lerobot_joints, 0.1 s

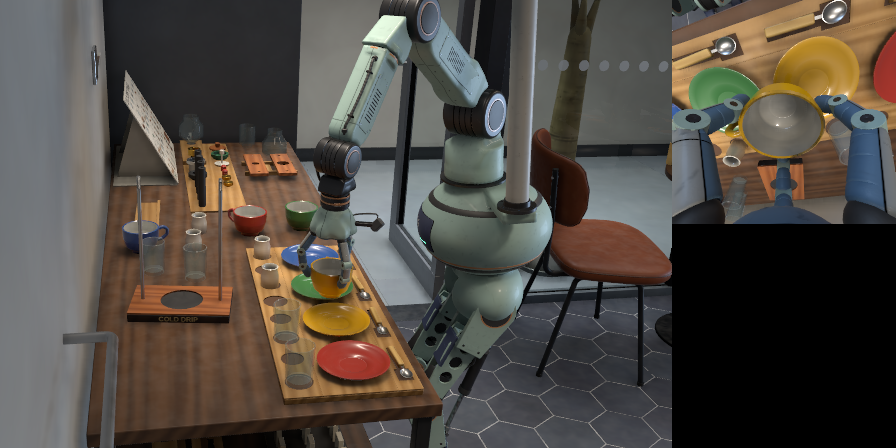R joints -46 40 99 -8 38 -1, 350 371 110, 0 -2 -100, 61 80 -1, 79, tips 0 -50 146, 40 22 146, -40 22 146. Torso joints 304. Base. Camera 499 1905 834, -9 -92 -37, -100 8 5
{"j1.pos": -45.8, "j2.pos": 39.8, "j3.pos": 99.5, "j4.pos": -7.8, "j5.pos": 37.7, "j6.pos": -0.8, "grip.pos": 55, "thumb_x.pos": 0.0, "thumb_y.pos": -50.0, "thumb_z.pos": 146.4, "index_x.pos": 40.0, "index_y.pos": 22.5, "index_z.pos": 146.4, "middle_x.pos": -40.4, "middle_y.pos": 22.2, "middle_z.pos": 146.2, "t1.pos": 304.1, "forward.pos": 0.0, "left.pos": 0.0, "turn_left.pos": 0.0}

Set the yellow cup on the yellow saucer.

{"j1.pos": -49.1, "j2.pos": 44.4, "j3.pos": 93.0, "j4.pos": -7.8, "j5.pos": 39.9, "j6.pos": 0.3, "grip.pos": 45, "thumb_x.pos": 0.0, "thumb_y.pos": -39.8, "thumb_z.pos": 145.1, "index_x.pos": 22.2, "index_y.pos": 14.2, "index_z.pos": 143.2, "middle_x.pos": -23.3, "middle_y.pos": 13.9, "middle_z.pos": 142.8, "t1.pos": 304.2, "forward.pos": 0.0, "left.pos": 0.1, "turn_left.pos": 0.0}
